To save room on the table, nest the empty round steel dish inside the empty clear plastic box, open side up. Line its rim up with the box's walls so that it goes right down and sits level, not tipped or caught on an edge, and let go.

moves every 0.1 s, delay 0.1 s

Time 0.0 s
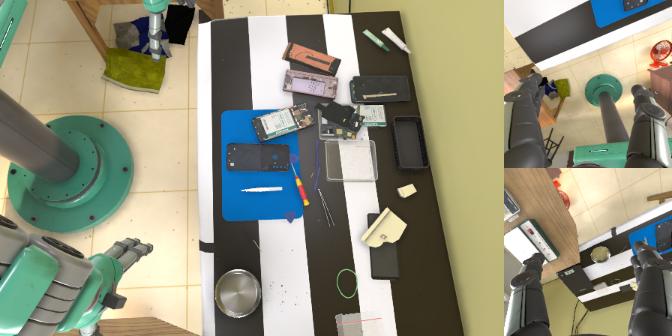C572 R442652252500600500536500593126t500425646i512574647m488574647e387568280 L451667386500600500464500407126t500575645i512426647m488426647e399565403

hold
L500501498
L501500494499501499500
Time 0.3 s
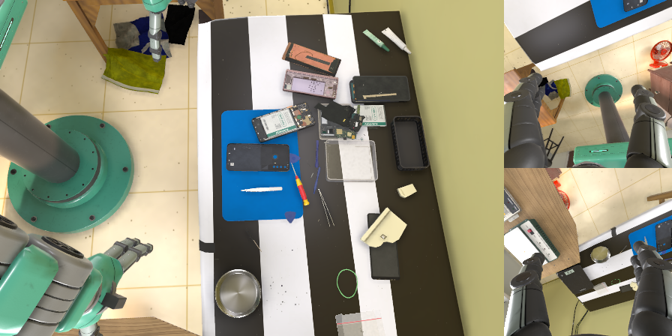C572 R442652252500600500536500593126t500425646i512574647m488574647e387568280 L451667386500600500464500407126t500575645i512426647m488426647e399565403

L502500488498501498500
L503501481496502497500
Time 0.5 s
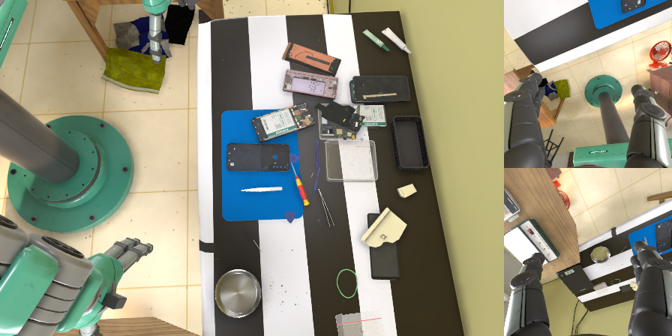C572 R442652252500600500536500593126t500425646i512574647m488574647e387568280 L451667384501600499463500407126t500575645i512426647m488426647e399565403

L505502472495503495500
L507503464493504493500
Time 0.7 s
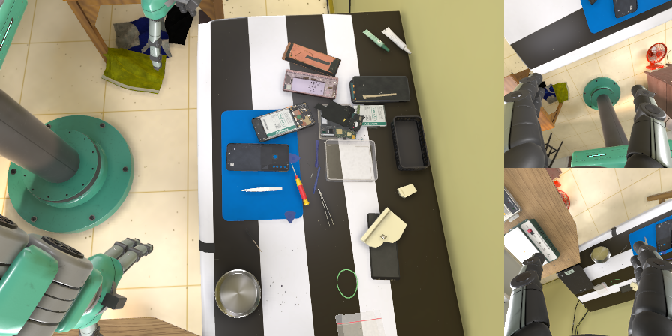C572 R442652252500600500536500593126t500425646i512574647m488574647e387568280 L452668380503600496462498408126t500575645i512426647m488426647e399566402

L508504457492505492500
L509506451491506491500
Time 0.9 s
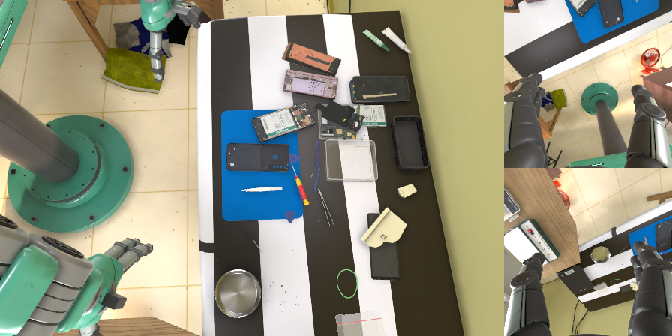C572 R442652252500600500536500593126t500425646i512574647m488574647e388568280 L454668369510599490458495410126t500575645i512426647m488426647e398567398

L510507448491506490500
L509509447491506489500
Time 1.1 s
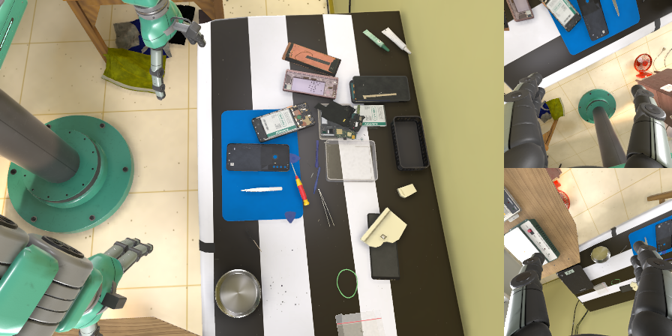C572 R442652252500600500536500593126t500425646i512574647m488574647e388568280 L456670361514598485454493411126t500575645i512426647m488426647e398568396

L509510447491506489500
L509511447490506488500
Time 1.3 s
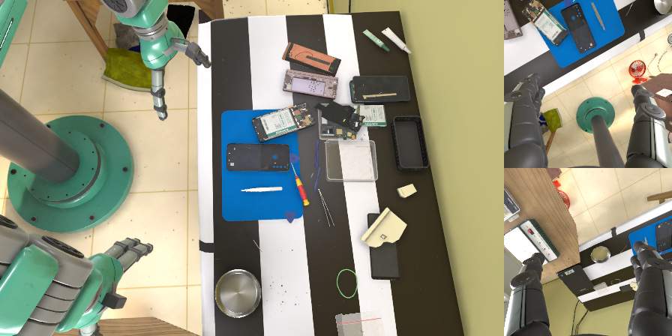C572 R442652252500600500536500593126t500425646i512574647m488574647e387568280 L459672347522595477449491414126t500575645i512426647m488426647e398571389

L509511447491505488500
L509512448491505488500
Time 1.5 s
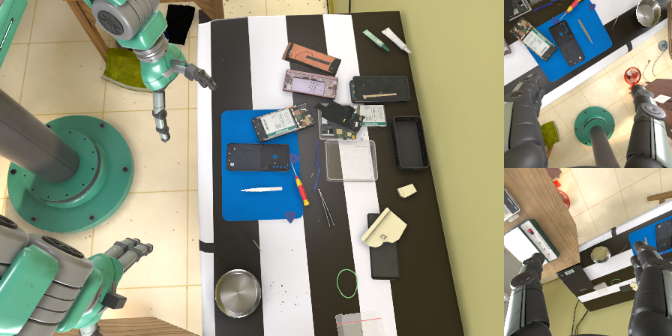C572 R442652252500600500536500593126t500425646i512574647m488574647e388568280 L461674339527592472446490417126t500575645i512426647m488426647e398573387

L509514448491505488500
L510515448491505487500
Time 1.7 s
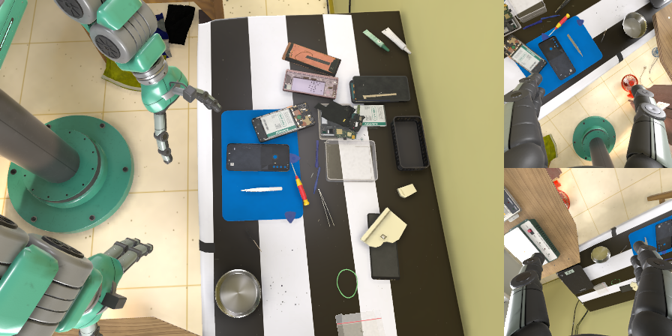C572 R442652252500600500536500593126t500425646i512574647m488574647e387568280 L463677327533588466442490419126t500575645i512426647m488426647e398577382

L509517448491505487500
L509517449491505487500
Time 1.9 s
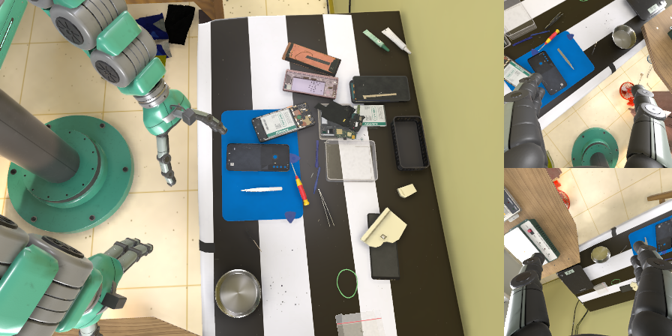C572 R442652252500600500536500593126t500425646i512574647m488574647e387568280 L465680316539583460438491422126t500575645i512426647m488426647e399581376

L509518449492505487500
L509520450492505487500
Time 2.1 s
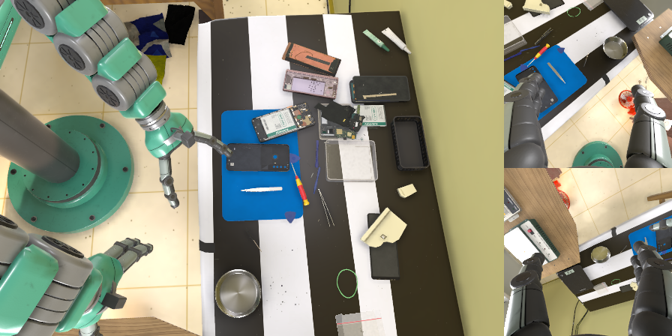C572 R442652252500600500536500593126t500425646i512574647m488574647e387568280 L467684306544577454435492425126t500575645i512426647m488426647e400587371

L509521450492504487500
L510521450492504486500
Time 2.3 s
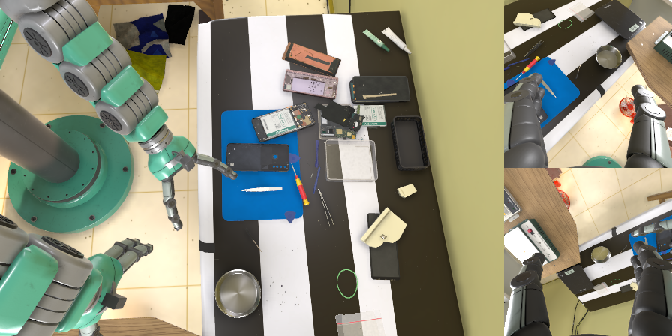C572 R442652252500600500536500593126t500425646i512574647m488574647e387568280 L470688295548571448431494428126t500575645i512426647m488426647e402595365

L510523451493504486500
L509524454493503486500e498550470
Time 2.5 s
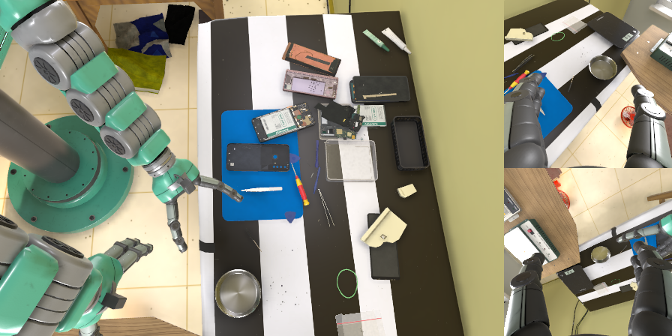C572 R442652252500600500536500593126t500425646i512574647m488574647e387568280 L472692284553564444429497430126t500575645i512426647m488426647e403604360

L511525457493502487500e496550465
L509525457493503487500
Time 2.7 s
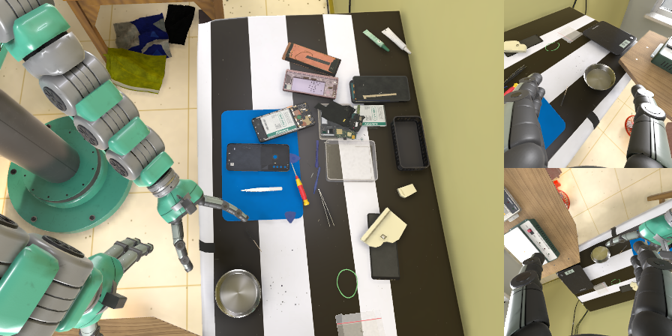C572 R442652252500600500536500593126t500425646i512574647m488574647e388568280 L475697275557556440427501431126t500575645i512426647m488426647e403614354

L510525462494502488500
L509523469494502490500
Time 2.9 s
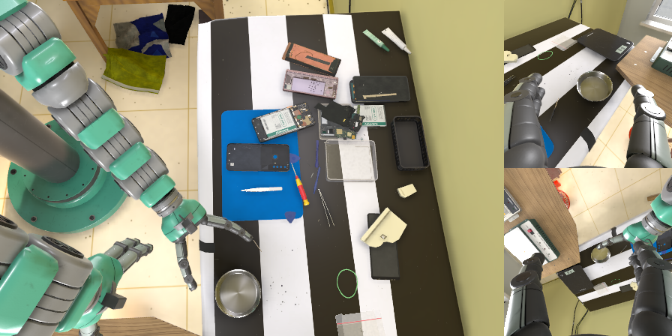C572 R442652252500600500536500593126t500425646i512574647m488574647e387568280 L477702266560549437426504433126t500575645i512426647m488426647e402624346

L507521475495502491500
L507518482496501493500
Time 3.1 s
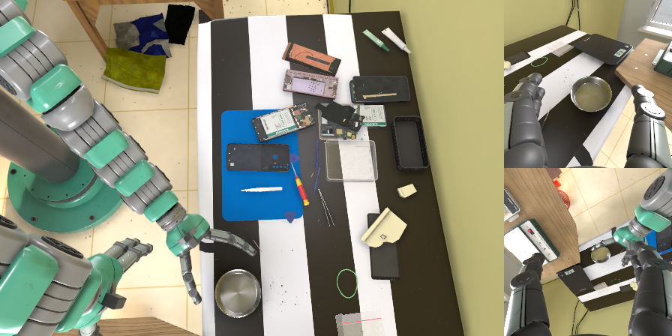C572 R442652252500600500536500593126t500425646i512574647m488574647e387568280 L479707260562543435426507434126t500575645i512426647m488426647e402633340

L506512488497501494500
L504510494
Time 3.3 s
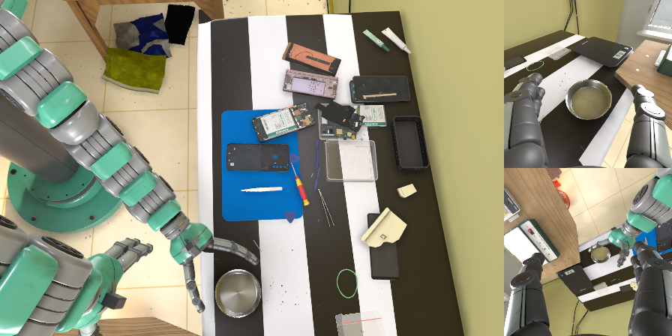C572 R442652252500600500536500593126t500425646i512574647m488574647e387568280 L480710256564538433425509434126t500575645i512426647m488426647e402640337

L502505497499500498500
hold
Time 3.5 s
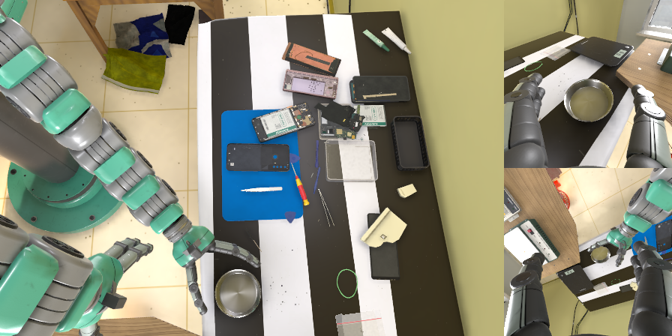C572 R442652252500600500536500593126t500425646i512574647m488574647e387568280 L481712256564537433425510434126t500575645i512426647m488426647e402644335

hold
hold
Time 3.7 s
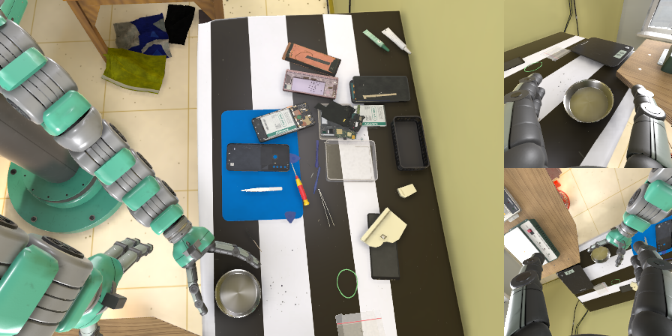C572 R442652252500600500536500593126t500425646i512574647m488574647e387568280 L481712255564536433425510434126t500575645i512426647m488426647e402645335

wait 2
L503504497t500497500i500503500m500503500
L506510494t500495500i500505500m500505500
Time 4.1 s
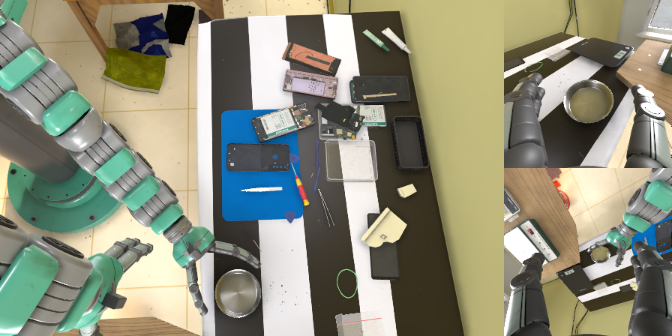C572 R442652252500600500536500593126t500425646i512574647m488574647e387568280 L481712255564536433425510434126t500575645i512426647m488426647e402645335

L508517492t500495500i500505500m500505500
L508523492t500496500i500504500m500504500
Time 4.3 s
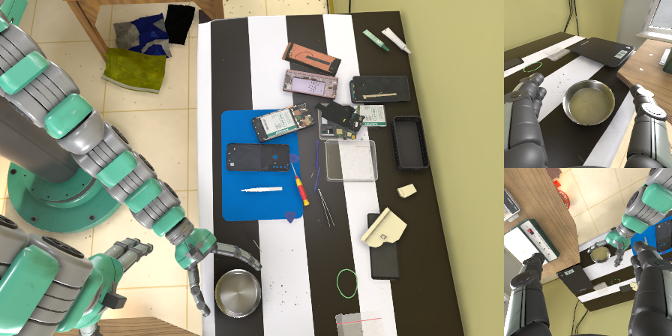C572 R442652252500600500536500593126t500425646i512574647m488574647e387568280 L482714254564536433425510434126t500572646i512429647m488429647e402647334

L506524495t500496500i500504500m500504500
L503520496t500499501i500501501m500501501
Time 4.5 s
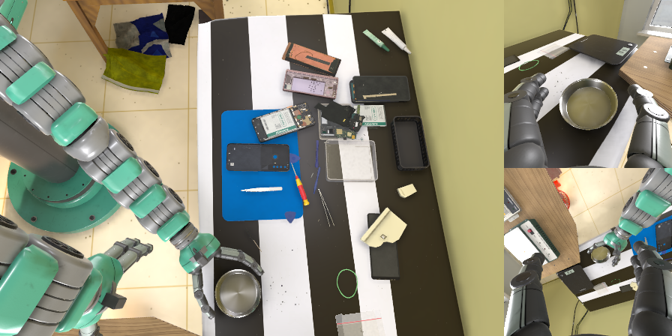C572 R442652252500600500536500593126t500425646i512574647m488574647e387568280 L484720252564536433425510434119t500569646i512432647m488432647e403655332

L502516499t500493502i500506501m500506501
L501510500t500499500i500499500m500499500
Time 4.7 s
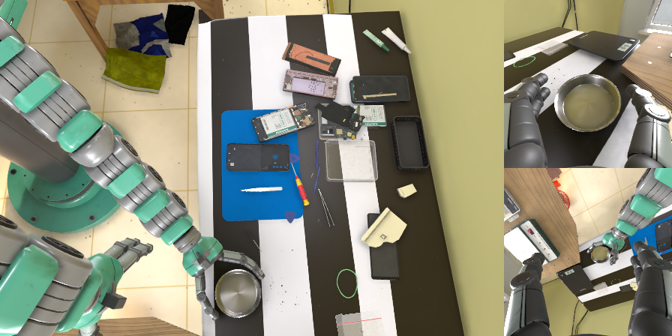C572 R442652252500600500536500593126t500425646i512574647m488574647e387568280 L485723251564536433425510434117t500568646i512434647m488434647e403658331

L500504500t500495501i500504501m500504501
Lt500502498i500499499m500499499
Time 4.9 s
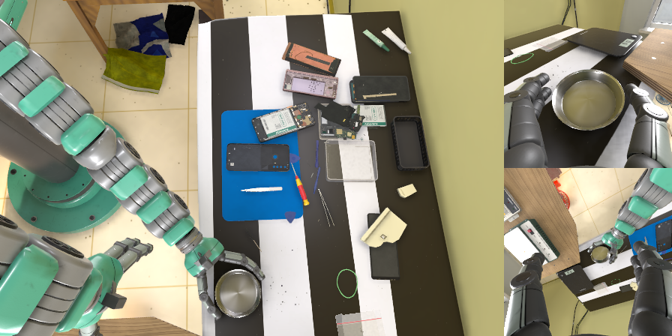C572 R442652252500600500536500593126t500425646i512574647m488574647e387568280 L485725251564536433425510434111t500564647i512436648m488436648e404660331

Lt500499500i500502500m500502500
Lt500501499i500499499m500499499
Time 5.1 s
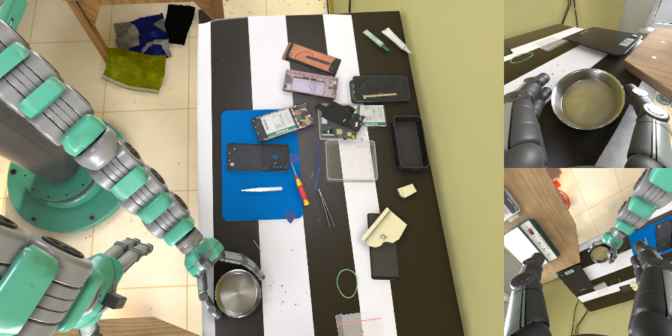C572 R442652252500600500536500593126t500425646i512574647m488574647e388568280 L485725251564536433425510434111t500564646i512436648m488436648e404660331

Lt500495499i500504499m500504499
Lt500490499i500510499m500510499
Lt500496500i500502500m500502500
Lt500490501i500507501m500507501
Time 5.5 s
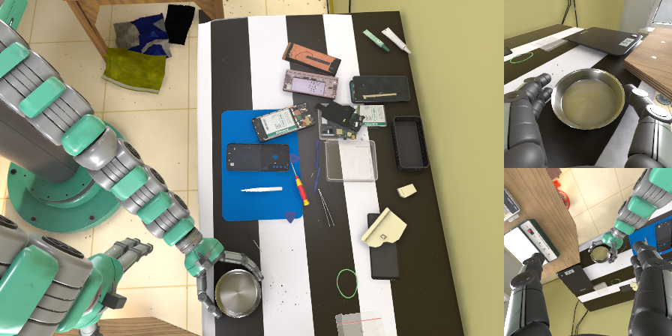C572 R442652252500600500536500593126t500425646i512574647m488574647e388568280 L485725251564536433425510434102t500560646i512441647m488441647e404660331

Lt500505500i500504500m500501500
Lt500499500i500505500m500505500
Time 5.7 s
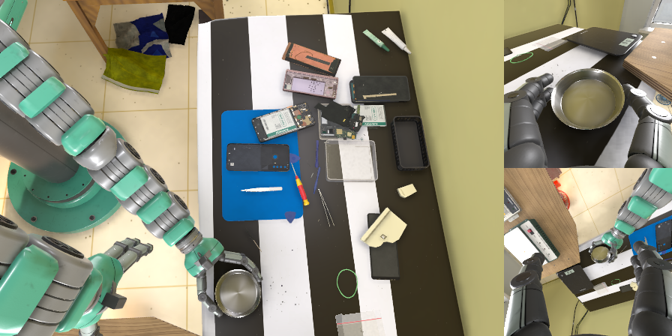C572 R442652252500600500536500593126t500425646i512574647m488574647e387568280 L485725251564536433425510434098t500557646i512442647m488442647e404660331

Lt500493501i500507500m500510500
Lt500484501i500511501m500514501
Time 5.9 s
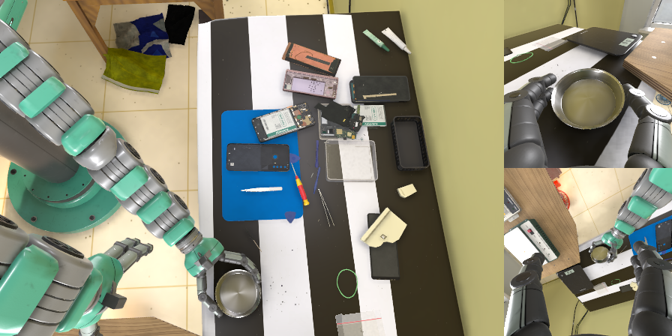C572 R442652252500600500536500593126t500425646i512574647m488574647e388568280 L485725251564536433425510434097t500559646i512447647m488443647e404660331

hold
L500497500t500483500i500511500m500518500
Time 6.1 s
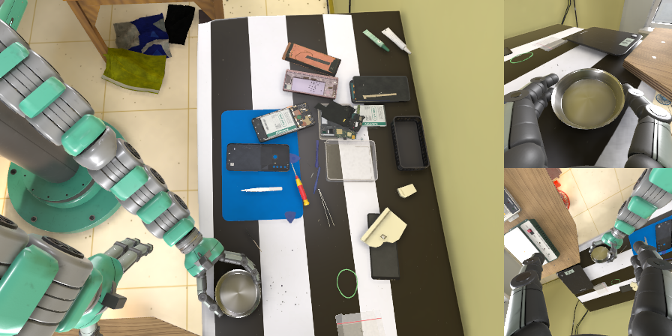C572 R442652252500600500536500593126t500425646i512574647m488574647e388568280 L485726251564536433425510434090t500555646i512453648m488444647e404660331

L500493500t500486500i500507499
L500487500t500491500i500501499m500516500
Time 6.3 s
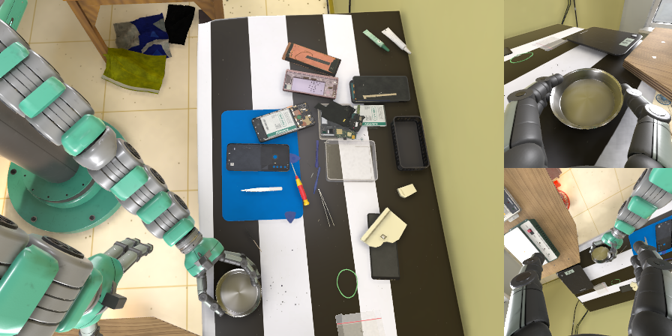C572 R442652252500600500536500593126t500425646i512574647m488574647e388568280 L485725251564536433425510434086t500554646i512459648m488442647e404659331

L500483500t500495500i500496500m500514501
L500482500t500497500i500493500m500512501
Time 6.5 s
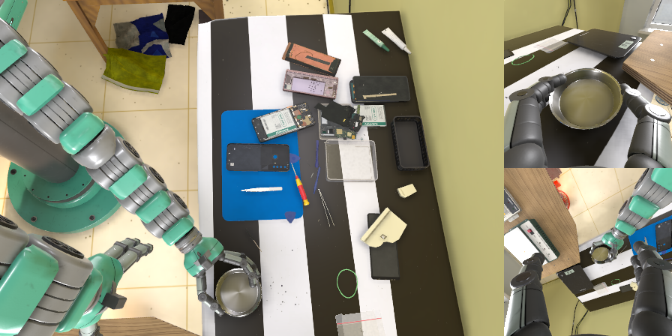C572 R442652252500600500536500593126t500425646i512574647m488574647e387568280 L485723251564536433425510434085t500553646i512461647m488442646e404658331

L500484500t500498500i500493500m500510501
L501490500t500499500m500509501
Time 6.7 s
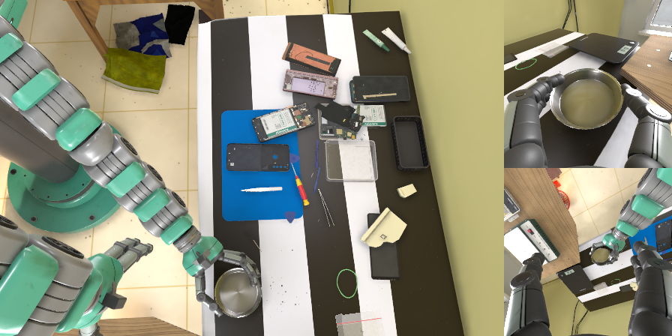C572 R442652252500600500536500593126t500425646i512574647m488574647e388568280 L485719251564536433425510434088t500555646i512457647m488442646e404654332

L501495500i500496499
Lt500499500m500507500
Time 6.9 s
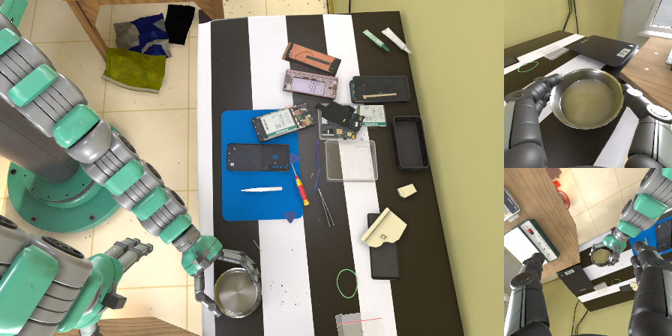C572 R442652252500600500536500593126t500425646i512574647m488574647e388568280 L485717251564536433425510434091t500556646i512453647m488443646e404652332

Li500497500
hold
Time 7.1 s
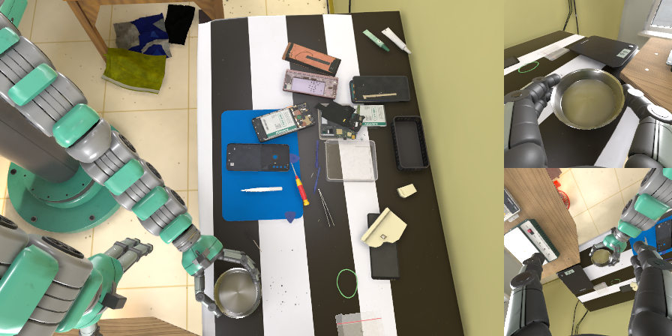C572 R442652252500600500536500593126t500425646i512574647m488574647e387568280 L485716252564536433425510434093t500558645i512451646m488444646e404652332

Lm500505500
L501499501
L503498504500499500500
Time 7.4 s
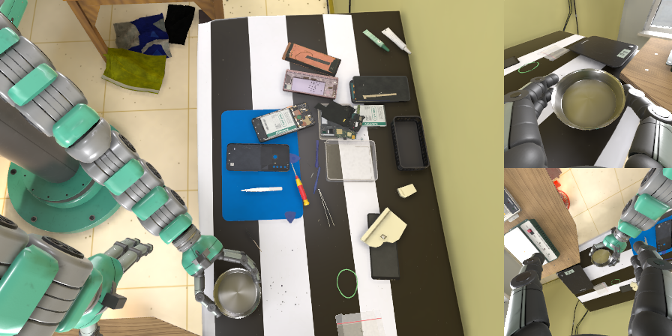C572 R442652252500600500536500593126t500425646i512574647m488574647e387568280 L485716251564536433425510434094t500558645i512450647m488444646e404652332

L508497509500498500500
L513495514500497500500t500498501
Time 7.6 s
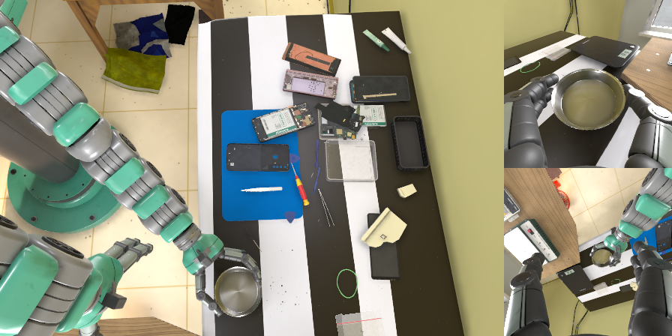C572 R442652252500600500536500593126t500425646i512574647m488574647e387568280 L486716253565536433426510434094t500558645i512449647m488444646e404651332

L519494520500496500500
L524494526500495500500m500504501
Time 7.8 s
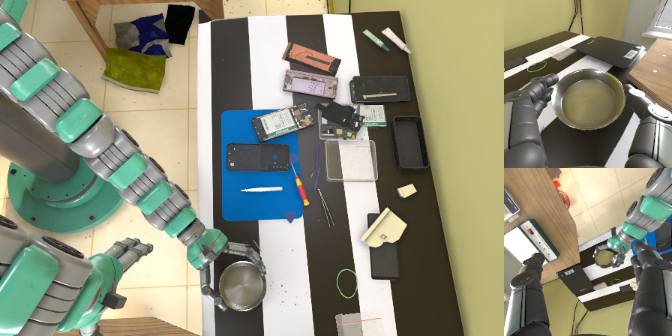C572 R442652252500600500536500593126t500425646i512574647m488574647e387568280 L490715257567536435428510431095t500559645i512449647m488445646e406650335

L530495532500493500500
L534495538500492501500t500497500e511500516
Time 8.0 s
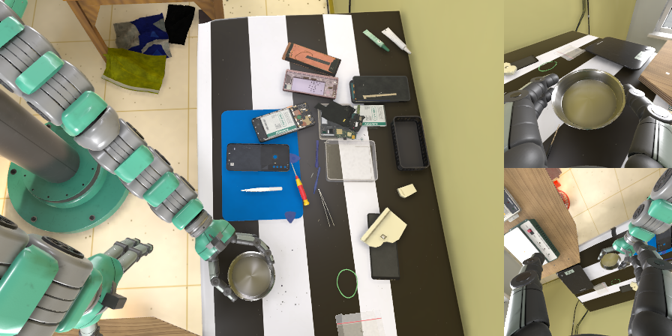C572 R442652252500600500536500593126t500425646i512574647m488574647e387568280 L495714262569536437430510429095t500559646i512449647m488444646e407650336

L537496541500491501500t500495500i500502500m500506501e512501517
L537496541501491500500t500493500i500503500m500508500e513502516
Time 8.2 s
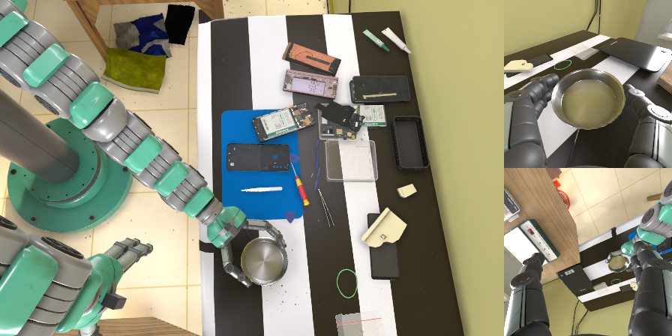C572 R442652252500600500536500593126t500425646i512574647m488574647e387568279 L502713271572537442435509425094t500558646i512449647m488444646e410649340

R500500500 L537498540501491500500i500503500e514504516
L537499541500491500500e514506516
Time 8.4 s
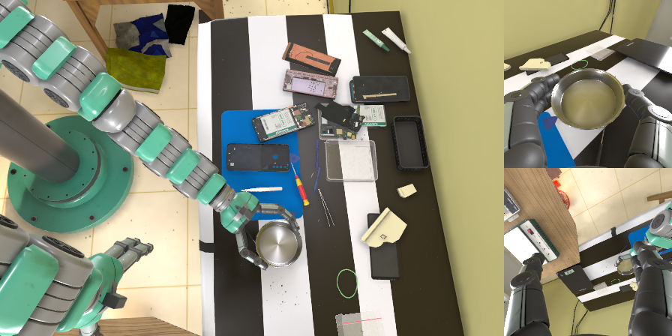C572 R442652252500600500536500593126t500425646i512574647m488574647e387568280 L512712282577537448441510420092t500557645i512452647m488444646e414650345

L537500542500491500500t500496501i500499500m500507501e514508516
L537499542500491500500t500498501e514510515
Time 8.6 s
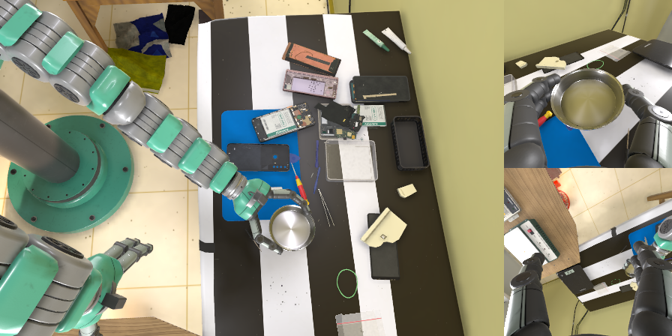C572 R442652252500600500536500593126t500425646i512574647m488574647e387568280 L518712288579537451445509417091t500557645i512452647m488444646e416650347

L537499541500492500500m500506501
L537502541500492500500t500498500i500498500
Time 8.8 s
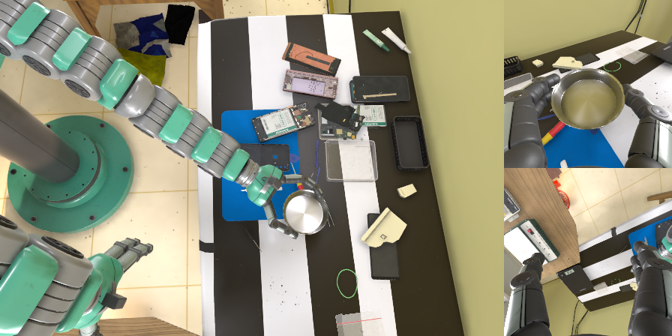C572 R442652252500600500536500593126t500425646i512574647m488574647e387568280 L528712300582537457451509413093t500558646i512451647m488444646e421653353

L537503541500491499500
L537501540500491499500m500505500
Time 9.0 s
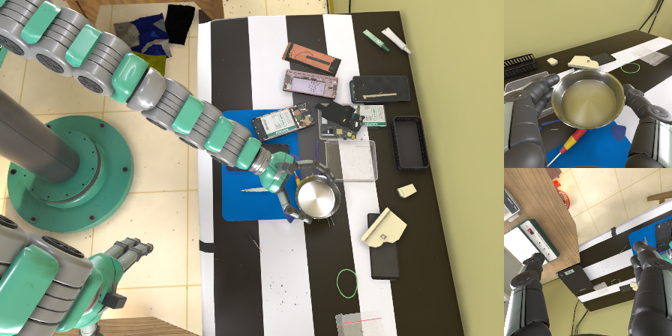C572 R442652252500600500536500593126t500425646i512574647m488574647e388568280 L533713306584538461455509411093t500558645i512451647m488444646e423654354

L534502538500492499500
R500500500 L531504535500493499500
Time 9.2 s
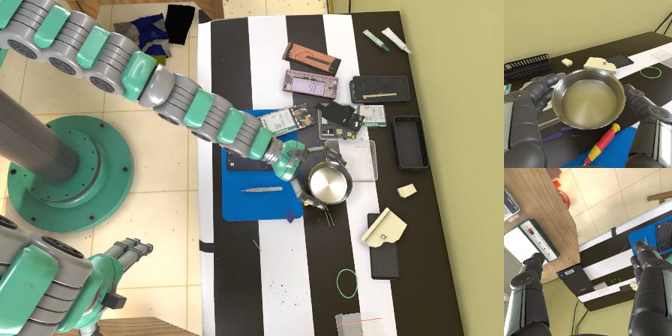C572 R442652252500600500536500593126t500425646i512574647m488574647e387568280 L541713315587537467461510409094t500558645i512450647m488445646e426658357

L527504530500493499500
L524504526500494499500
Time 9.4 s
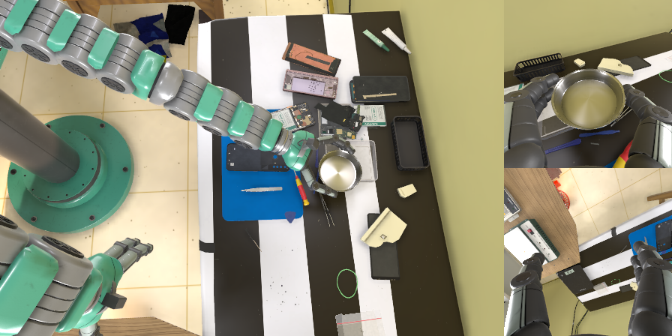C572 R442652252500600500536500593126t500425646i512574647m488574647e387568280 L549714324589537472466510406094t500558645i512450647m488445646e430666361

L518505521500495499500t500498501
L514505517500496500500m500504501e507523510
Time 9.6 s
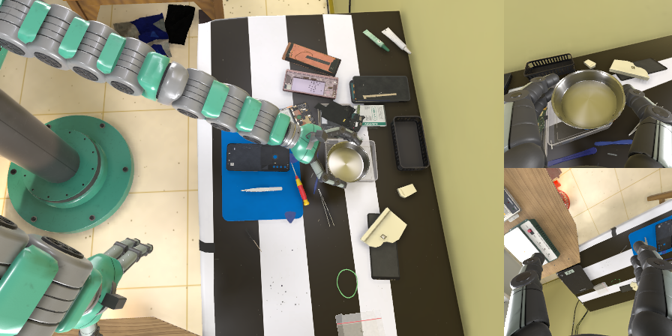C572 R442652252500600500536500593126t500425646i512574647m488574647e387568280 L553715329590536475470510405094t500558645i512450647m488445646e432672364

L510503511i500499500e506517508
L507503507500499499500e505511506
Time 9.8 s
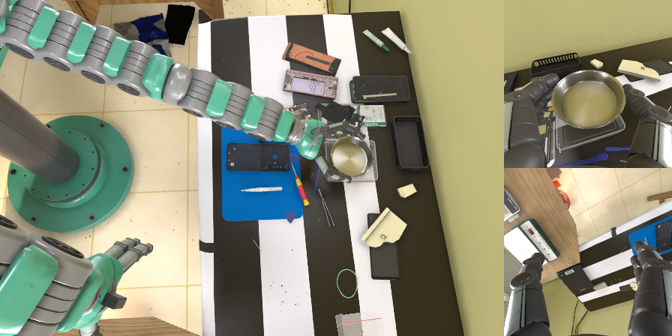C572 R442652252500600500536500593126t500425646i512574647m488574647e387568280 L555715331590537477472510405094t500559646i512450647m488445646e433674364

L503503503500499499500t500496500i500501500m500506500
Lt500493500i500503500m500508500
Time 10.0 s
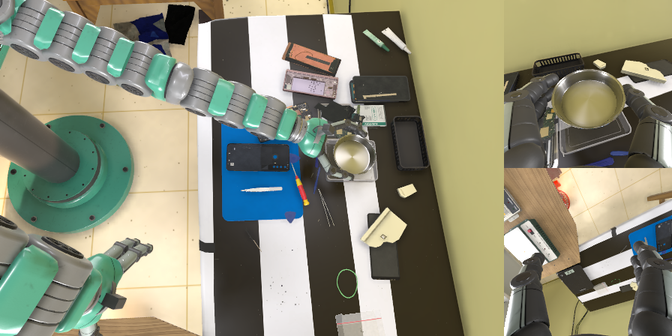C572 R442652252500600500536500593126t500425646i512574647m488574647e387568280 L556716332591536477472510405095t500559646i512449647m488444646e434677366

Lt500492501i500504500m500509501
Lt500493501m500508501
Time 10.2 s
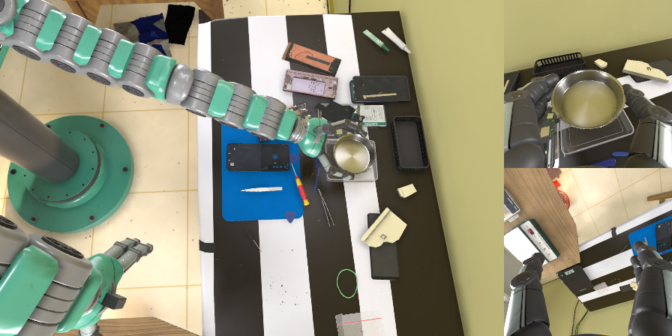C572 R442652252500600500536500593126t500425646i512574647m488574647e387568279 L556716332591536478472510404092t500557645i512451647m488445646e434678366

Lt500496501i500501500m500507501
L501501500t500498500i500498500m500506501
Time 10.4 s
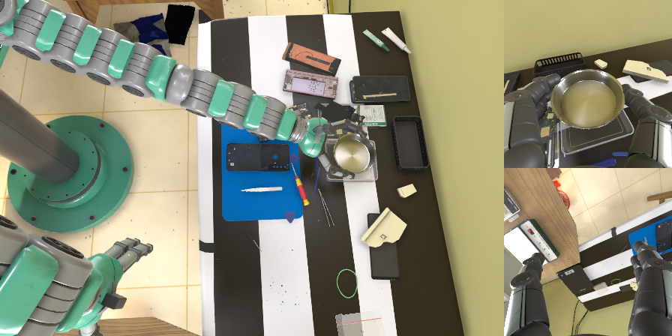C572 R442652252500600500536500593126t500425646i512574647m488574647e387568280 L556716332591536478472510404091t500556646i512453647m488444646e434678366

L502503499t500499500e502504502
L501507499i500497500e503506502
